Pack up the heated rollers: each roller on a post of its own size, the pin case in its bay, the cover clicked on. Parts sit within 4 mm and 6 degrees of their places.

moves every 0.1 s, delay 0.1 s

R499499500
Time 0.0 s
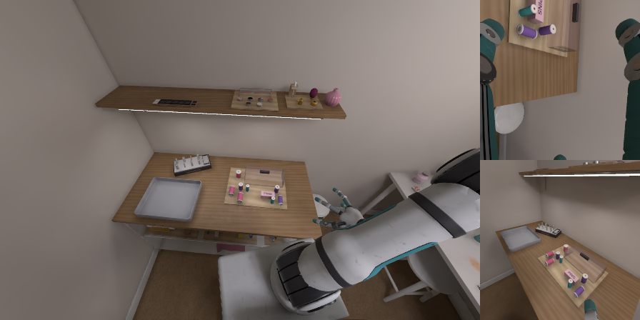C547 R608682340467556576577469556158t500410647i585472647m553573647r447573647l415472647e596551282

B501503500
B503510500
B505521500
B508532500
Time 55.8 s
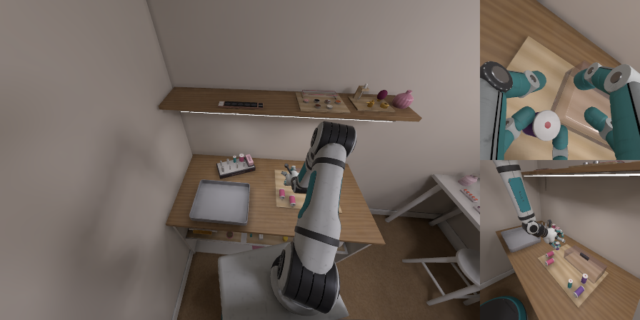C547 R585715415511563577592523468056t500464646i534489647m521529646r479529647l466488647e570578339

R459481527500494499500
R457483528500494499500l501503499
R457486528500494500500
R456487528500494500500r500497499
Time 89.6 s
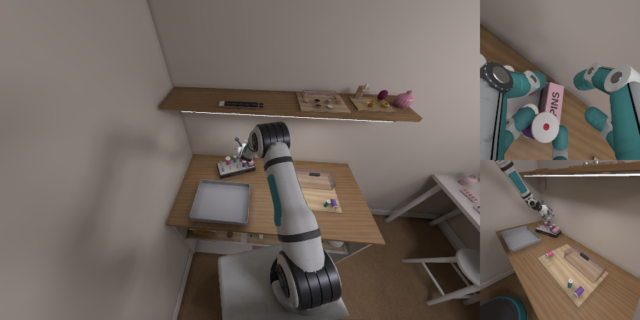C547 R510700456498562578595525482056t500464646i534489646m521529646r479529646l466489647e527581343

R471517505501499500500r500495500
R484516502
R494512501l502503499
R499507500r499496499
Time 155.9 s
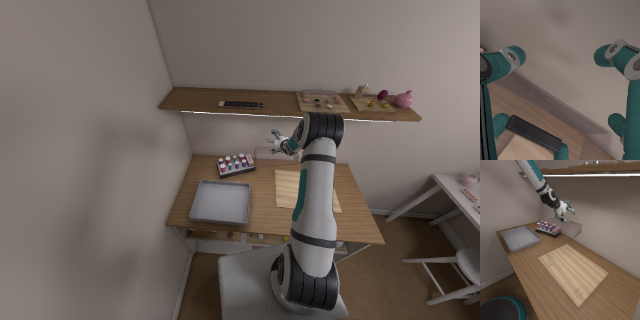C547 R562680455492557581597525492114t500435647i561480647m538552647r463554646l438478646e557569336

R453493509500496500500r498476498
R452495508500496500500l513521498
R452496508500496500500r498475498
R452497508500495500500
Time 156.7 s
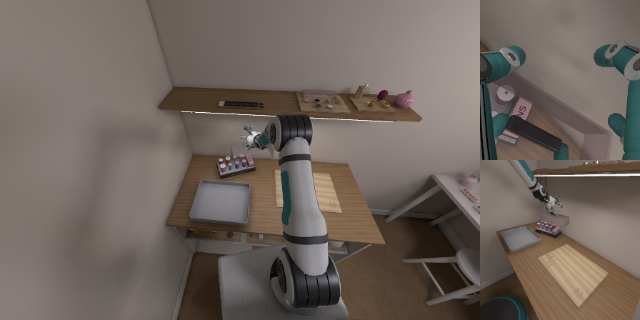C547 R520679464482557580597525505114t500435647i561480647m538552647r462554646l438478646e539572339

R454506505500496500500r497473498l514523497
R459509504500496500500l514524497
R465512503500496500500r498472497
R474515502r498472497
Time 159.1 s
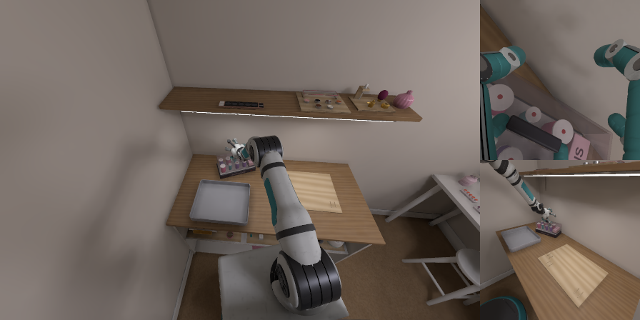C547 R495709468474557578596526512114t500435647i561480647m538552647r462554646l438478646e526599349

R501502498
R500500497r498464495l519531495
R499499495
R497499495500500500500l519531494
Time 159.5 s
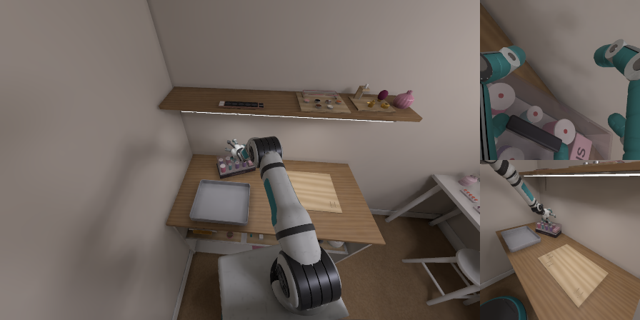C547 R495710467474557578596526512113t500435647i561480647m538552647r463554646l438478646e526600349

R497500496r497464494l519532494
R497500498500500499500
R499501499l520532494
R500502500501500499500r496463494l520533494
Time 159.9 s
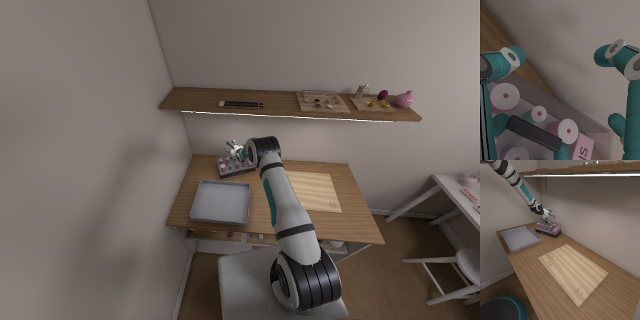C547 R494710467475558578596525512113t500435647i561480647m538552647r463553646l438478646e525600349

R501504500501500499500
R502506500
R502510500r495463494l519534494
R502514500
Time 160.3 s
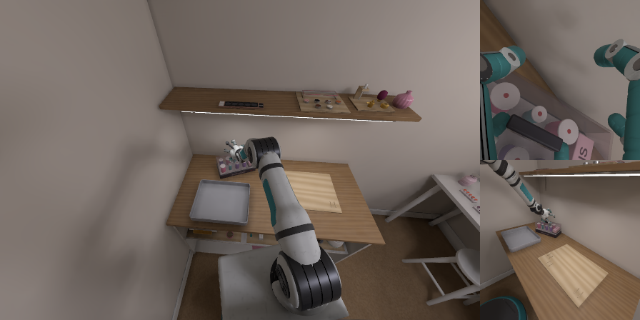C547 R494711467476558578596524513112t500435647i561480647m538552647r465553646l440477646e525601350

R502518500r492464494l516536494
R501517500
R501517501r489465495l512536495
Rr487467496l509537495
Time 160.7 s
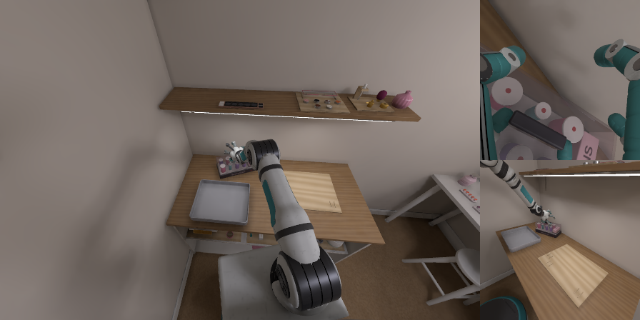C547 R494715468476558578596523512108t500435647i561480647m538552647r472550645l448475645e524604352

Rr482466495l505538495
Rr479467495l503538496
Rr478468496l502538496
R500504503r477469496l501538497
R500495503r476470496l499537497
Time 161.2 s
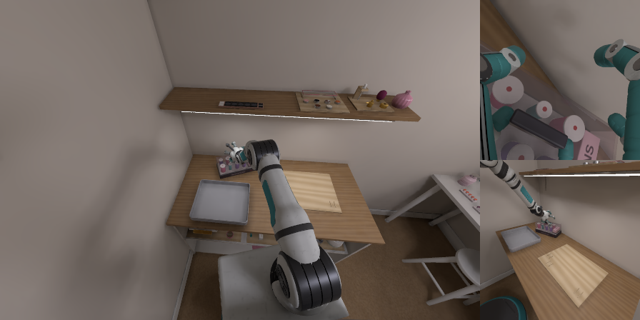C547 R494715468476559577596523512108t500435647i561480647m538552647r473550645l449474645e524604352

R500491502r476471497l499537497
R501489501r480471496l501535496
R501491500r483470495l505536495
R502493498r487468495
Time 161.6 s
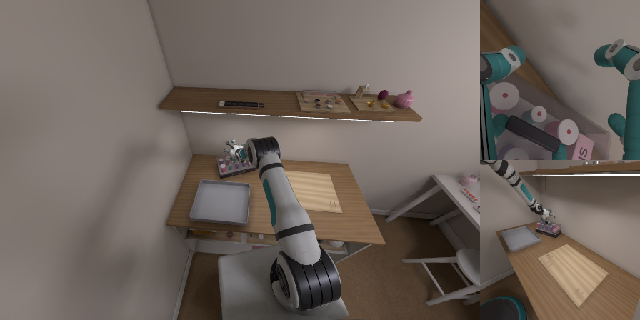C547 R494710467476558578596523512116t500435647i561480647m538552647r458555647l434479647e525601349

R502495497r491467495l513534495
Rr493466495l515533495
Rr495465495l516533495
Rr496465495l518532494
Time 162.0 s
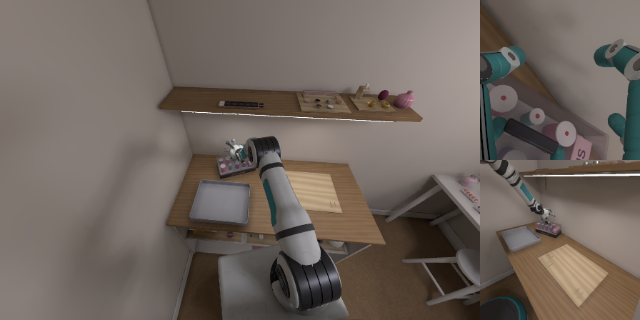C547 R494710467476557579596524513118t500436647i561480647m538552647r455556647l431480647e525600349

Rr497464495l519532494
Rr498464495l520532494
Rr500463494l522532493
Rr501462494l523532493
Rr502462493l524532493
Rr502462493l524532493
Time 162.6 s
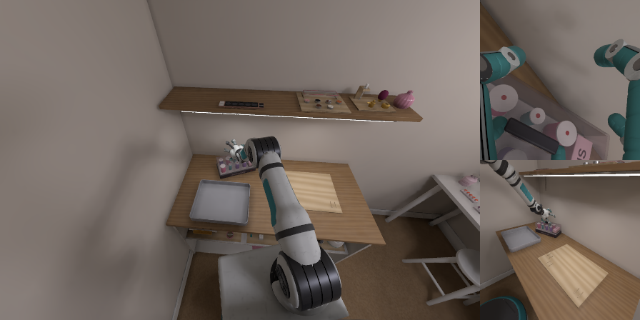C547 R494710467476556579596524513116t500436647i561480647m538552647r457555647l433480647e525600349

R502495498r502461493l525532492
Rr503461493l525532492
Rl526532492
Rt500497500i503499500m502503500r502462494l524531493
R501495500t500494500i506498500m504505500r500464495l521530494
R501496501500500500500t500498500i502500500m501502500r502462494l523531493
R500496501t500497500i503499500m502503500r500465495l520530494
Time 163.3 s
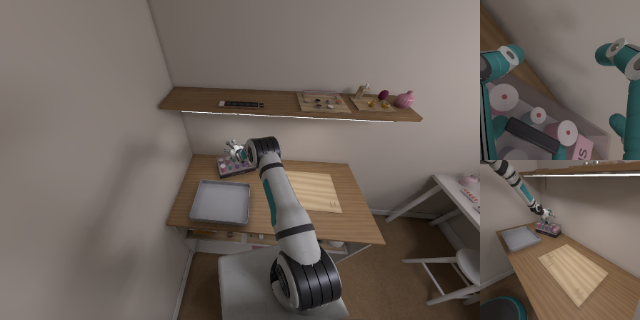C547 R494711467476557579596524513119t500433647i564479647m539554647r459555646l435480646e525600349

R500495502t500499500i500500499m500500499r501464495l522530494
R500494502t500497500i503499500m502503500r499466496l519529496
R500494502t500499500i501500500m500500499r501465496l522529495
R500493502t500497500i503499500m502503500r499467497l518528497
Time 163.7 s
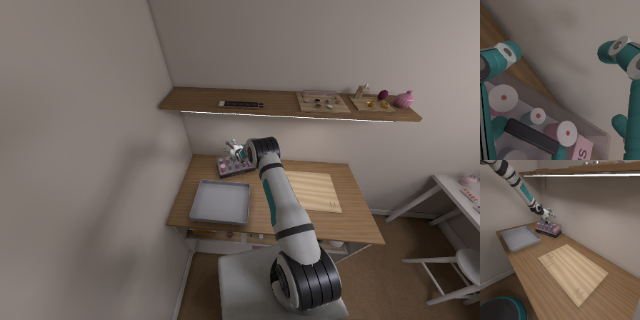C547 R494710467476557579596524512123t500430647i566479646m541556647r458555646l434480646e525601349

R500493503t500499500i499500500m499500500r501466497l521528496
R500492503t500498500i503499500m502503500r499468498l518527497
Ri501500500m500500501r502467498l520527497
R500493502t500497500i503499500m502503500r500470499l517525498
